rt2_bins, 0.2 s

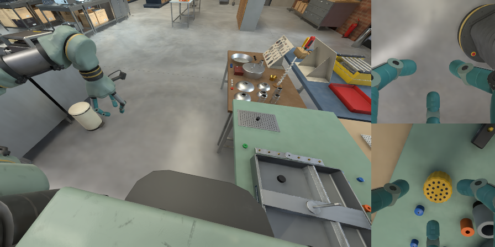R 245 -834 83, 5 -15 -99, 2 99 -15, 65, tips 0 -41 147, 35 20 147, -35 20 147. L 410 383 290, 0 0 -100, 0 -100 0, 46, tips 0 31 147, 27 -16 147, -27 -15 147. Base. Camera 100 13 658, 62 13 -78, 20 -98 0

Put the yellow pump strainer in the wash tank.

0 128 128 128 128 128 128 136 128 128 128 128 128 128 128 128 128 128 128 128 128 128 128 174 128 128 128 128 128 128 128 128 128 128 128 128
